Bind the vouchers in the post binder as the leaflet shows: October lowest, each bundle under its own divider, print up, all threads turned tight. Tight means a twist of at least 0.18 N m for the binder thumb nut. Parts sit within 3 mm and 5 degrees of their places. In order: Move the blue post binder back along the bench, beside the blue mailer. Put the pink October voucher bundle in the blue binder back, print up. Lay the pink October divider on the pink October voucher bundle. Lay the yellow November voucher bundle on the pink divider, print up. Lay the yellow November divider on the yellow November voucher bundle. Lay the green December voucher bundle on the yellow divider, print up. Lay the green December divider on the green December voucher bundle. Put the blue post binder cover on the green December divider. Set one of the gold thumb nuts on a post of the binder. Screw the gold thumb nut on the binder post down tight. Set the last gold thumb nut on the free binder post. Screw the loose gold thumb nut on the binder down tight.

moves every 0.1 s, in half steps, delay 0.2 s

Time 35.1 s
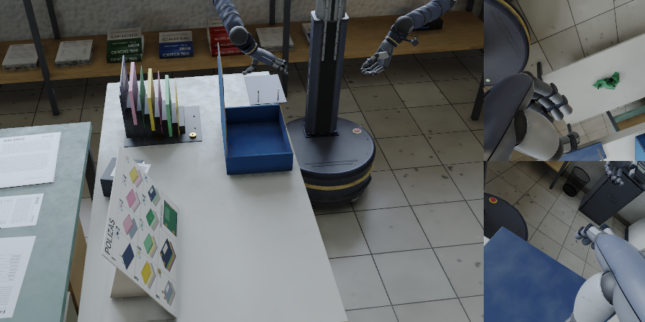C539 R523797753500600506599499512096t515464606i521630607m504630608r487631604l470624584e478725815 L624788747411521459481402491023t515472624i521434625m504434625r488433622l472431609e716750823

R499562496
R499568498
R501556498
R502542499499502502500
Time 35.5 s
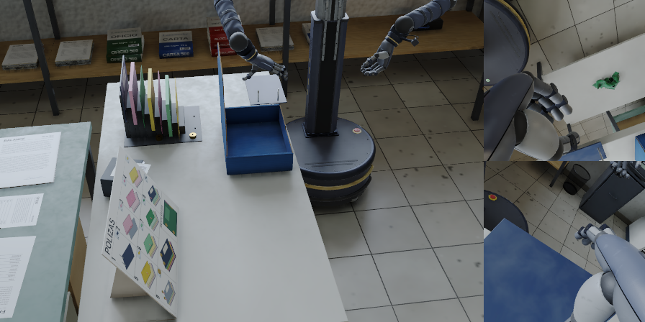C539 R523807753501600506599499511096t515464606i521630607m504630608r487631604l470624584e482733814 L624788747411521459481402491023t515472624i521434625m504434625r488433622l472431609e716750823

R500532500
R501526502500500500500
R500514500
R500506500
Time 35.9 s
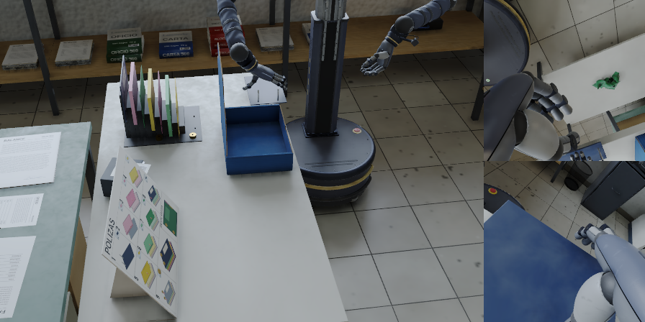C539 R523816753500600506599500510096t515464606i521630607m504630608r487631604l470624584e485736814 L624788747411521459481402491023t515472624i521434625m504434625r488433622l472431609e716750823

hold
Rt500503504i500494505m500496504r500496504l501496505
Rt500505505m500495504r500495504
Rm500497502r500495504
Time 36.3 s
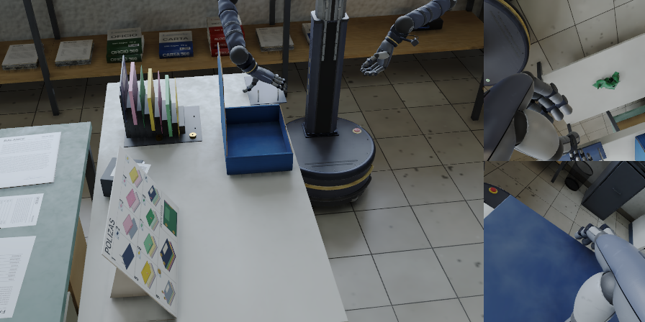C539 R523818753500600506599499511096t515464607i521630607m504630608r487630604l470624584e486737813 L624788747411521459481402491023t515472624i521434625m504434625r488433622l472431609e716750823

Rt500504503r500494505l501496504
Rt500504502i500496502m500499500l501497503
Rt500505502i500495502m500498501r501500500l501497503
Rt500505503m500497502r500499501
Rr500498501
Ri500496503m500498501r500498501
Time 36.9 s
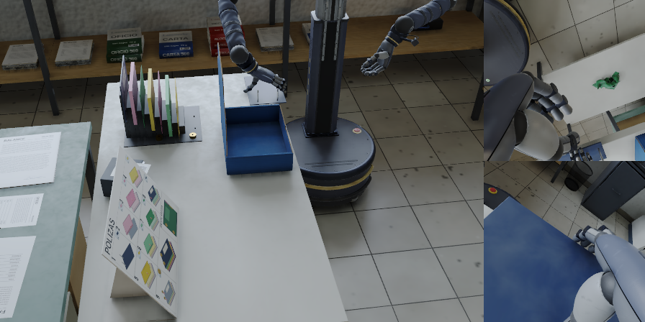C539 R523817753500600506599499511096t515468610i521625611m504627611r488626609l472617593e485737813 L624788747411521459481402491023t515472624i521434625m504434625r488433622l472431609e716750823

R496504499
R482504497
R469504493t499503502r500499500
R461504489
R460502487
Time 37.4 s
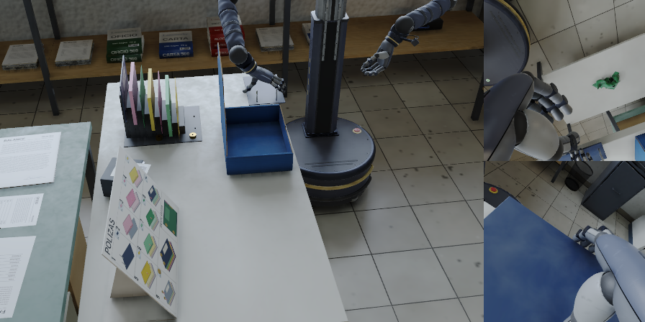C539 R520817752500600506599499511096t515468610i521626611m504627611r488626609l472617593e485737813 L624788747411521459481402491023t515472624i521434625m504434625r488433622l472431609e716750823

R460502487
R460504487t500503502m500497501
R463504488m500497502
R464504490t500504503i500495503m500496502
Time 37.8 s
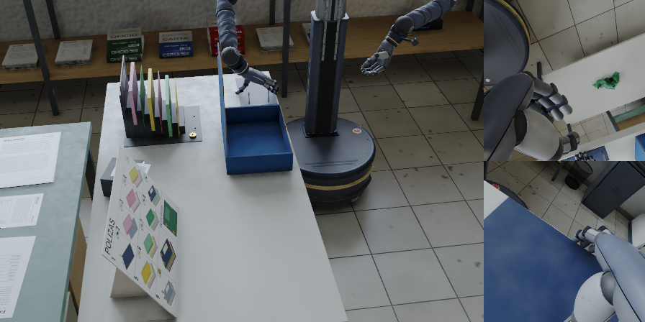C539 R513817749500600506599499511096t515468611i521625611m504628611r488626609l472617593e485736810 L624788747411521459481402491023t515472624i521434625m504434625r488433622l472431609e716750823

R475506495t500502501i500498501m500498501r500501499l499502498
R489506497t500498498i500502498m500501499r500504497l499505495
Rt500495495i500505496m500503497r500505496l498507493
Rt500495495i500504496l499505494
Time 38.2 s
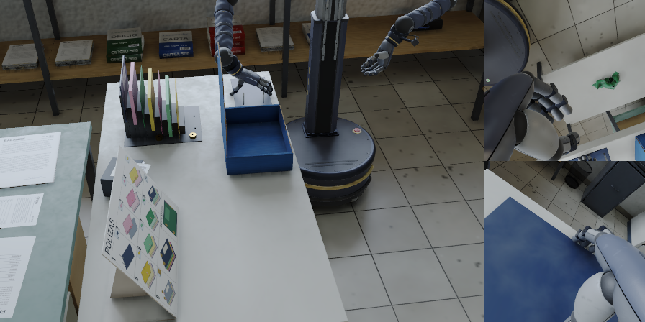C539 R508817748500600506599499511096t515469611i521626611m505628611r488627608l471618591e485736809 L624788747411521459481402491023t515472624i521434625m504434625r488433622l472431609e716750823

Rt500496496i500503497m499502498r500502498l499504495
Rl499503496
Rt500499500
Ri500499500
Rm500499500
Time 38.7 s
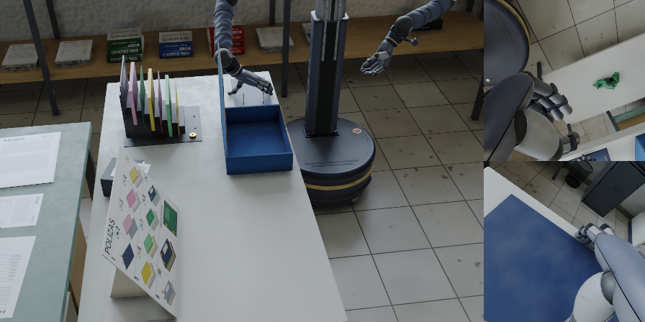C539 R508818748500600506599499511096t515463606i521631606m504631608r487631604l470623586e486736809 L624788747411521459481402491023t515472624i521434625m504434625r488433622l472431609e716750823

hold
R500496500
R500472500500504500500
R500446500500512500500m500500501
R496422501500518500500
R494406500500522500500
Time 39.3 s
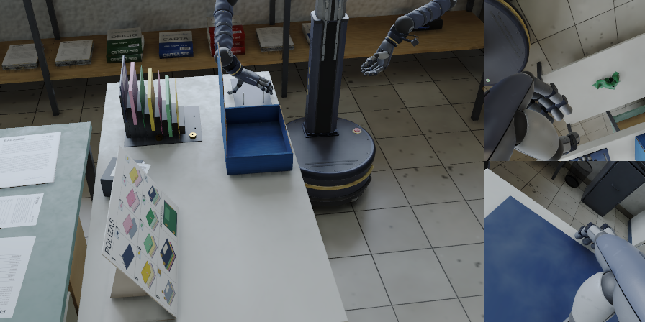C539 R508814748500600506600499509096t515463606i521629607m504630608r487631604l470623586e483733811 L624788747411521459481402491023t515472624i521434625m504434625r488433622l472431609e716750823

R486398496498526501500e456422528
R479400492498530501500e460414525
R472402490500530500500
R469402489500532500500
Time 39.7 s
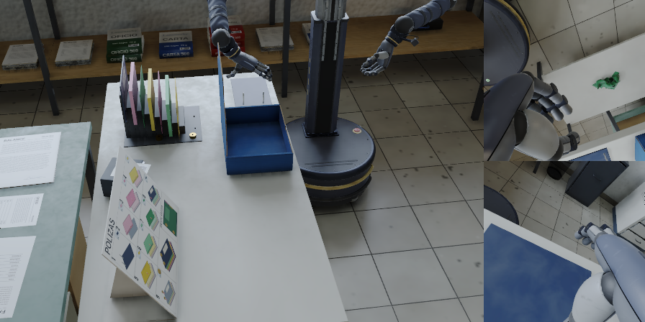C539 R506796747500600505600500494096t515463606i521629607m504631608r487631604l470623586e476722816 L624788747411521459481402491023t515472624i521434625m504434625r488433622l472431609e716750823

R471402488498532501500
R469402489498532501500
R465402490499532502500
R465402490499532502500
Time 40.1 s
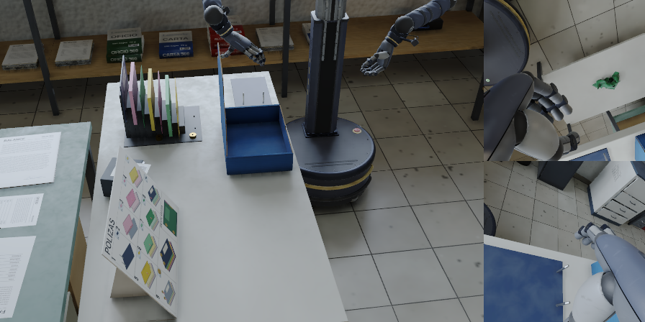C539 R500775745501600504596500470096t515463606i521629607m504631608r487631604l470623586e470707822 L624788747411521459481402491023t515472624i521434625m504434625r488433622l472431609e716749823

R467402489500532500500
R467402489500532500500
R467402487499532502500
R469402489499534502500
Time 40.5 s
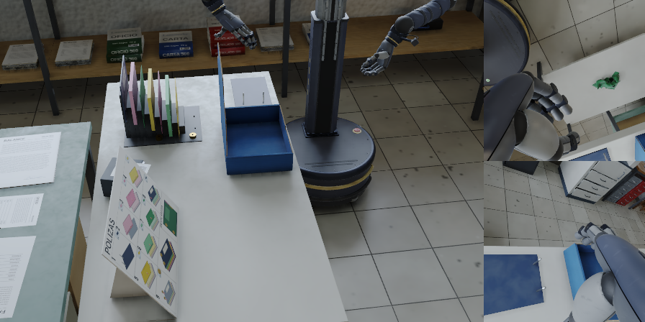C539 R493754742501600502586500448096t515463606i521629607m504631608r487631604l470623585e471709829 L624788747411521459481402491023t515472624i521434625m504434625r488433622l472431609e716749823

R469402489501534502500e493482492
R467404489501532502500e491476486
R469406489499530502500e492476481
R471410488498528501500e494478479
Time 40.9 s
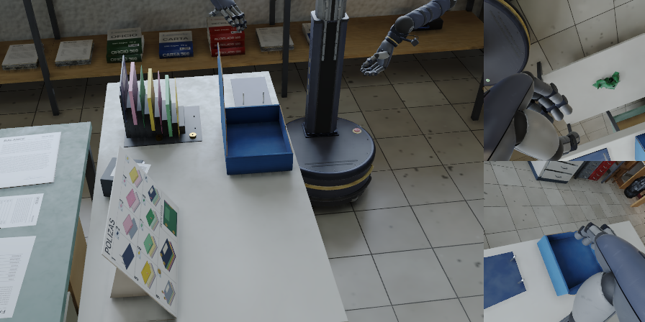C539 R486732740501600501570500429096t515463606i521629607m504631608r487631604l470624585e471708828 L624788747411521459481402491023t515472624i521434625m504434625r488433622l472431609e716750823

R476428491500524500500e494478481
R484448495500518500500e496482487
R493472496
R498492499501502502500
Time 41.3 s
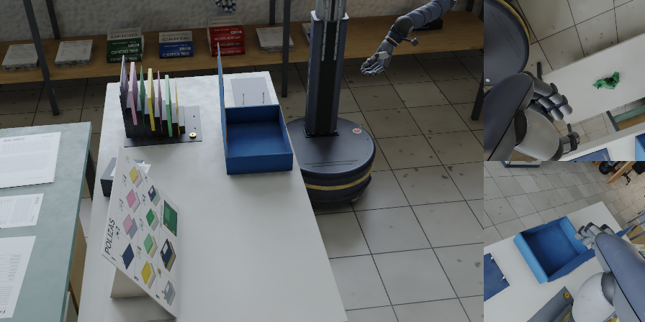C539 R480714737501600500554500416096t515463606i521629607m504631608r487631604l470624585e470703824 L624788747411521459481402491023t515472624i521434625m504434625r488433622l472431609e716750823

hold
hold
R500500500
Rt500503502i500497504m500499501
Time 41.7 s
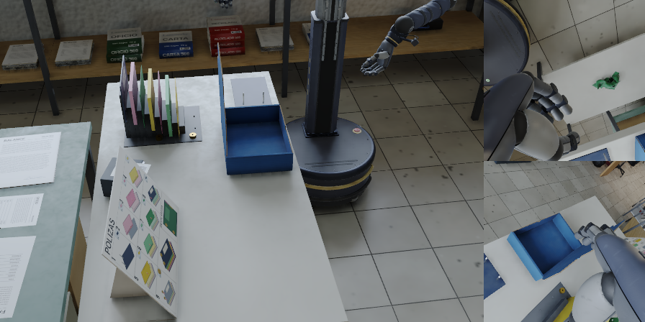C539 R479711737500600501550501414096t515463606i521629607m504631608r487631604l470624585e469702823 L624788747411521459481402491023t515472624i521434625m504434625r488433622l472431609e716749823

Rt500509508i500493508m500493506r500496504l499500500
Rt501515513i500483515m500487511r500489510l500495506
Rt500519513i500481513m500485512r500485512l501489511
Rt501516509i500487508m500483511r500484511l502486513
Rt499510504i500491504
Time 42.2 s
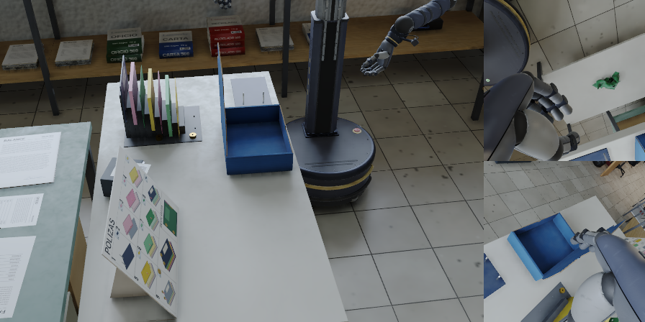C539 R479711737500600501551501414096t516474617i521618618m504622617r487624611l469621589e469702823 L624788747411521459481402491023t515472624i521434625m504434625r488433622l472431609e716749823

Rm500492503r500491505l500495504
Rl501494504
hold
Rl501497502 B506500499
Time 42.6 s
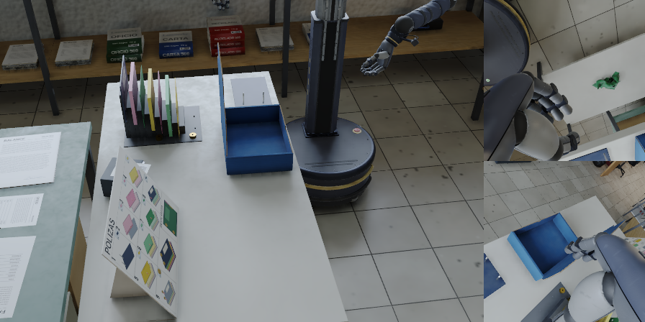C539 R479711737500600501551501414096t515487623i521606624m504607625r488609620l471609600e469702823 L624788747411521459481402491023t515472624i521434625m504434625r488433622l472431609e716749823

B517500499
B529500498
R501504489500500500500 B540500498
B549500498
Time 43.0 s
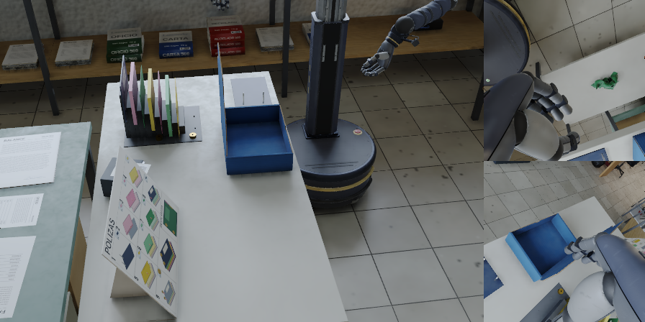C539 R479710734500600500550500414096t515488623i521606624m504606625r488607622l472604602e470702820 L624788744411521459481402492023t515472624i521434625m504434625r488433622l472431609e716749820

B557500497
R501500498 B562500496
B566500496
B566500496
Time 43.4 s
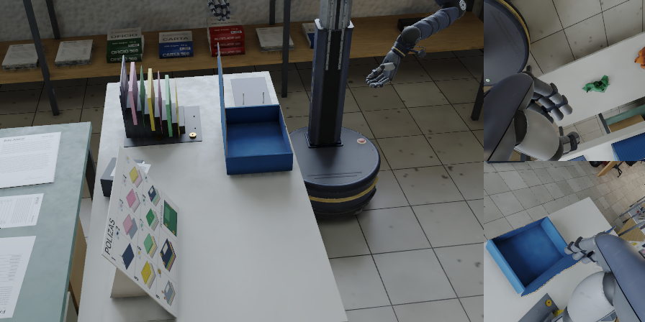C539 R480710712500600500550500413096t515488623i521606624m504606625r488607622l472605602e471702802 L625788721411521460481402492023t515472624i521434625m504434625r488433622l472431609e718749799

B564500496
B560500496
B554500497
B546500497
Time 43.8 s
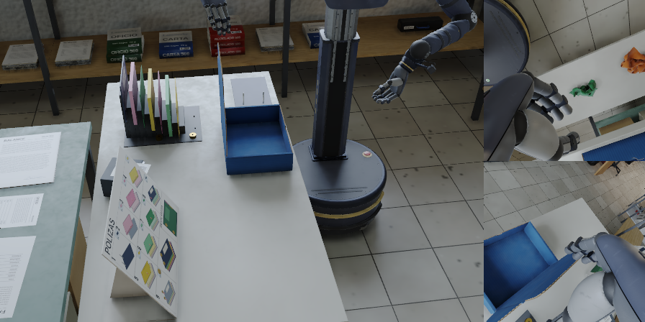C539 R481711685500600500549500413096t515488623i521606624m504606625r488607622l472605602e473702775 L626789692410521461481402492023t515472624i521434625m504434625r488433622l472431609e719749770

B535500498
B524500498
B512500499
B503500495
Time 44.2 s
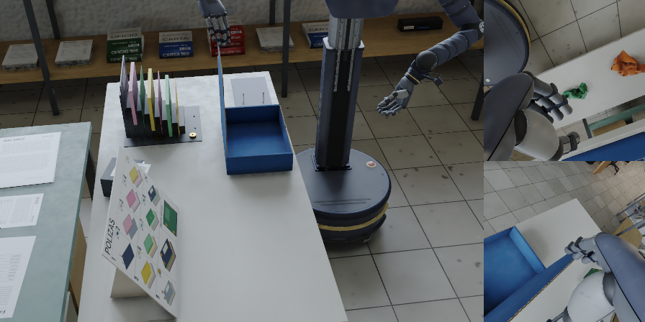C539 R481711667500600500548500412096t515488623i521606624m504606625r488607622l472605602e474702756 L627789674410521462481402492023t515472624i521434625m504434625r488433622l472431609e721749749

B499500484
B499500469
R496500501 L498500499 B500500454
R496502499 B500500442
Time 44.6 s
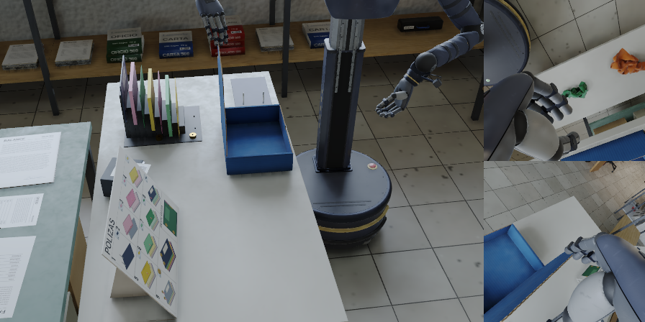C539 R477710673500600500544500410096t515488623i521606624m504606625r488607622l472605602e474702760 L622788673408521466480402493023t515472624i521434625m504434625r488433622l472431609e719749741

B500500434
R499500504 B500500429
B500500427
B500500429
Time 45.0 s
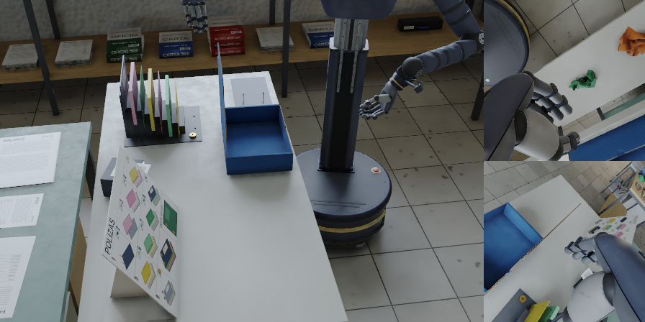C539 R462711696500600500529500404096t515488623i521606624m504606625r488607622l472605602e474702778 L606789671404521481479402496023t515472624i521434625m504434625r488433622l472431609e714750726

L500500500 B500500435
B500500443
B500500454
R502498499 B500500468
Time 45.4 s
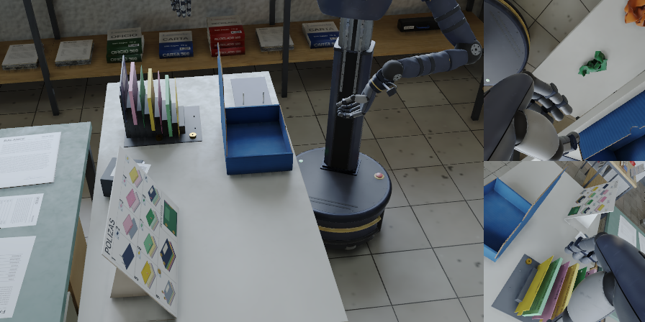C539 R451711728500600500509500400096t515488623i521606624m504606625r488607622l472605602e479702807 L586788675402521501479402500023t515472624i521434625m504434625r488433622l472431609e703750705

R501498498 L502500499 B500500484
R502498493 L504500499
hold
R501500498
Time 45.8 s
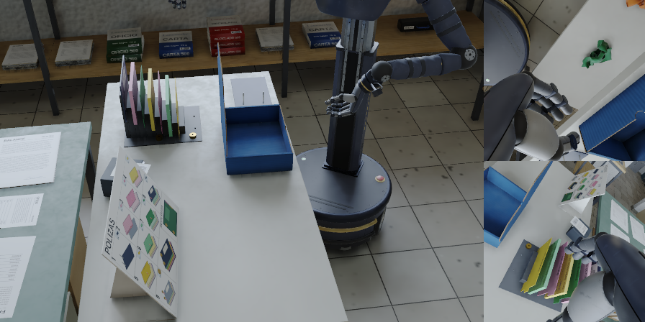C539 R448711741500600500501500400096t515488623i521606624m504606625r488607622l472605602e483702820 L578788677403521509479402502023t515472624i521434625m504434625r488433622l472431609e696750696

hold
hold
hold
hold
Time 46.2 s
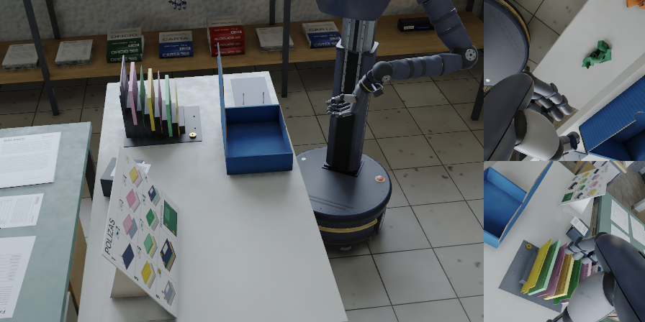C539 R448711740500600500501500400096t515488623i521606624m504606625r488607622l472605602e483702820 L579788677403521509479402502023t515472624i521434625m504434625r488433622l472431609e696749696

hold
hold
hold
hold
hold
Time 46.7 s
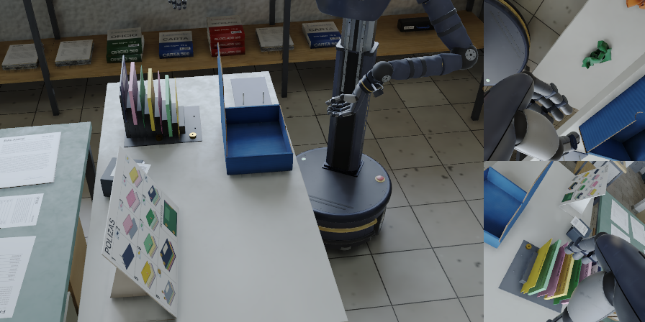C539 R448711740500600500501500400096t515488623i521606624m504606625r488607622l472605602e483702820 L579788677403521509479402502023t515472624i521434625m504434625r488433622l472431609e696749696

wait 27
R499500498500502500500t500502501i500498501m500498500r500499500l500499500
R496510495496508501500t500515502i500486502m500490501r500490500l500493504
R493520490492516500500t500517501i500484501m500487500r500488500l500492504
R490530486489524499500i500487500m500488500r500488500
R485534484487530500500t500510500i500490500m500488500r500488500l501493503
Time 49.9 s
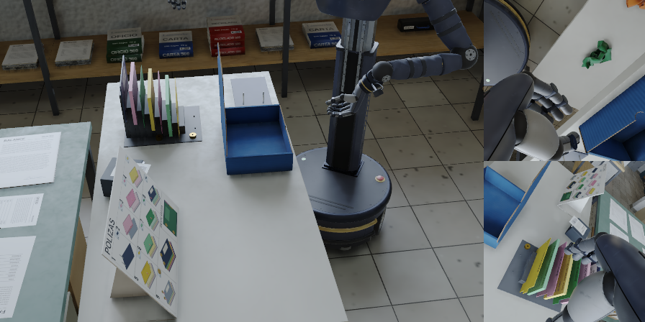C539 R447711740500600499498499400096t515491624i521602625m504603625r488604622l472602603e483703820 L579788677403521509479402502023t515472624i521434625m504434625r488433622l472431609e696749696

R484538482488532502500t500513500i500488500m500488500r500488500l501492503
R486538481486534502500t500514500i500488500m500488500r500488500l500485503
R485538479485534500500t500511500i500489500m500488500r500488500l500485501
R485536479485534500500t500509500i500488500m500488500r500488500l500488500
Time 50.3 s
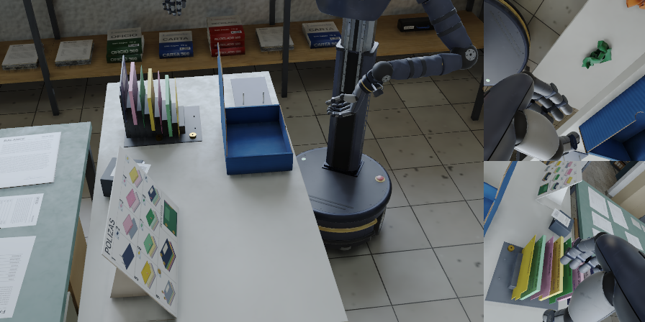C539 R444718736499600491478491403061t515509625i521584626m504587625r488587622l473593608e487708823 L579788677403521509479402502023t515472624i521434625m504434625r488433622l472431609e696749696

R487534479487534500500t500508500i500489500m500488500r500488500l500490499e514512512
R487534479488534502500t500508500i500494500m500495500r500493500l500495500
R487534477488534502500t500503500i500497500m500495500r500495500l500495500
R486530475487534500500t500503500m500497500r500497500l500496500
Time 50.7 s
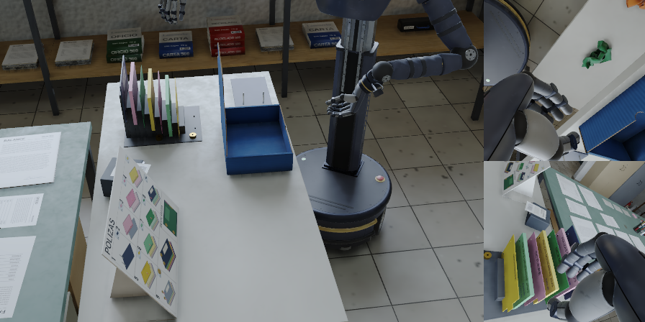C539 R441726731496598482454482413033t515522624i521569626m504571625r488572622l473575609e490712826 L579788677403521509479402502023t515472624i521434625m504434625r488433622l472431609e696749696

R485528473487534500500t501503499i500497499
R487526471489534499500t500501500i500500499
R484524469489534499500
R483522465490536501500i500501500
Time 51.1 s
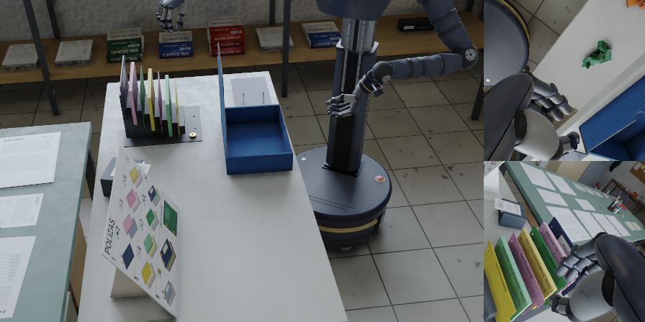C539 R438733725490596475434475429024t515527624i521565625m504566625r488567622l472569609e491714825 L579788677403521509479402502023t515472624i521434625m504434625r488433622l472431609e696749696

R480520462492536500500e467472468
R477518459493536498500i500500501
R477514459496532499500
R478510461498526501500
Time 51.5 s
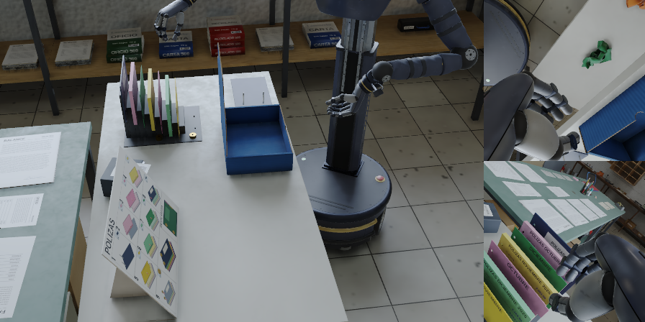C539 R434738718484595472418471450024t515527624i521566625m504566625r488567622l472569609e486711820 L579788677403521509479402502023t515472624i521434625m504434625r488433622l472431609e696749696

R475508466500524500500
R471506473501522502500e462322416
R471504475501518504500e478348406
R476508470502516501500e488404407
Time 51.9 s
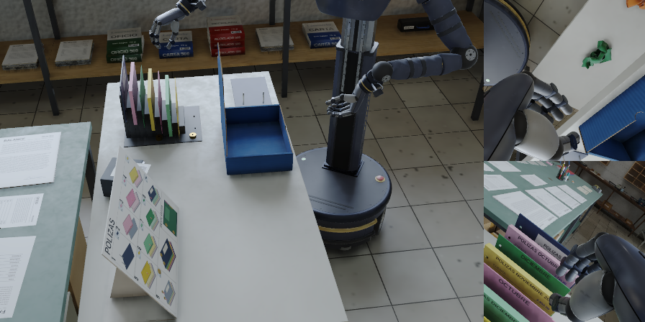C539 R429741709479594474410471468024t515527624i521566626m504566625r488567622l472569609e476691809 L579788677403521509479402502023t515472624i521434625m504434625r488433622l472431609e696749696

R476506470502516501500e493438410
R463512467507516508500e497454396
R440516456512518517500e500472370
R428526449513520521500e503498359
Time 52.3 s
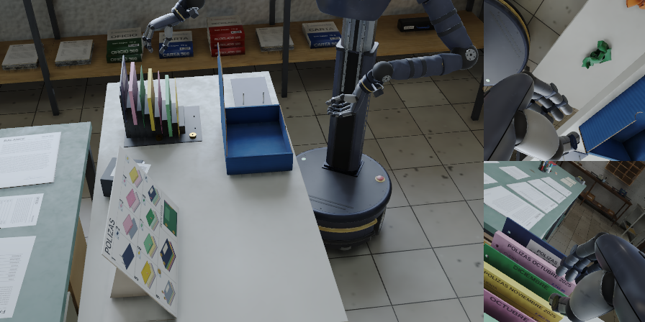C539 R423742704474594479407470480024t515527624i521566626m504566625r488567622l472569609e473667789 L579789677403521509479402502023t515472624i521434625m504434625r488433622l472431609e696749696

R428534451513518523500
R443536465512512517500
R466536485e515518420
R481534500e536486405
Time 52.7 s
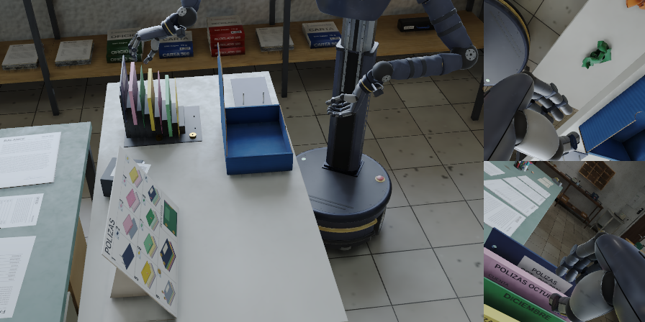C539 R407748693457590493411457489024t515527624i521566626m504566625r488567622l472569609e474668756 L579789677403521509479402502023t515472624i521434625m504434625r488433622l472431609e696749697

R488516502e539478415
R494498500501500502500
hold
hold
